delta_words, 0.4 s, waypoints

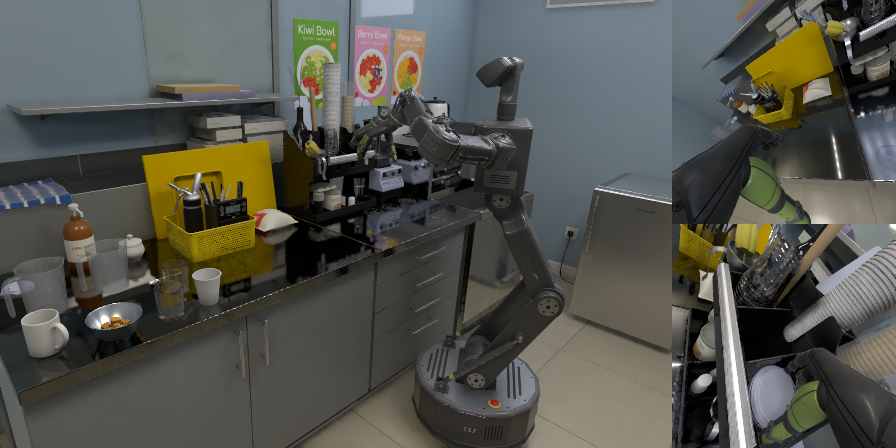R 125 427 2311, -9 99 12, -100 -9 -2, 58, tips 15 -5 125, 15 93 126, 6 44 67, -10 42 59, -22 41 53. L 152 317 1593, 0 100 0, 95 0 -32, 96, tips 15 12 123, 21 -106 124, 4 -106 125, -13 -107 122, -28 -104 102. Base. Camera 707, 1 33 94, 100 -2 0

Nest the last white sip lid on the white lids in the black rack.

R down 3 away 1 tipaway 0 close 15t500503501i500497500m500500500r500500500l500500500 L right 0 B500500500
